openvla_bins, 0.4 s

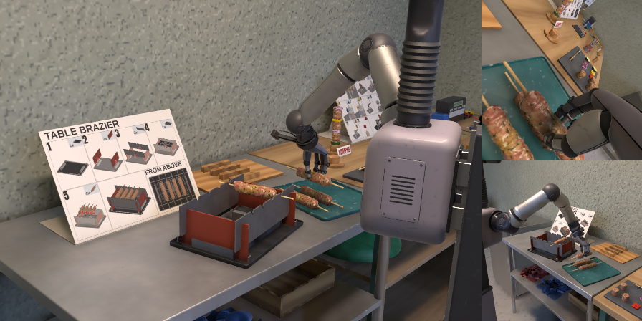R 214 39 1701, -2 95 30, 70 -20 69, 20, tips 13 23 104, 18 55 105, 3 55 105, -11 52 103. Base. Camera 641, 2 -95 -30

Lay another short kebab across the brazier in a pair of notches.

70 116 63 129 105 120 15 128 128 128 128 128 128 128 128 128 128 128 128 128 128 128
